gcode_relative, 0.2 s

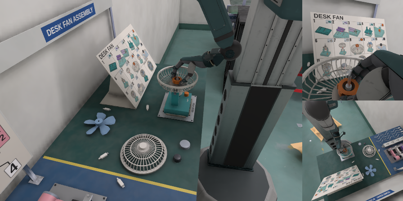R 19 -375 153, 34 -49 -80, -72 -69 12, 35, tips 14 21 124, 21 71 125, 4 72 125. Base. Camera 728 -350 608, -76 -16 -63, -17 98 -4

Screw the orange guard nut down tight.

G91 G1 X0.0 Y0.0 Z0.0 A0.0 B0.0 C0.0 S40.0
M100 (thumb) -2.6 -15.6 2.4
M100 (index) 0.6 11.8 2.2
M100 (middle) -0.3 7.1 1.2
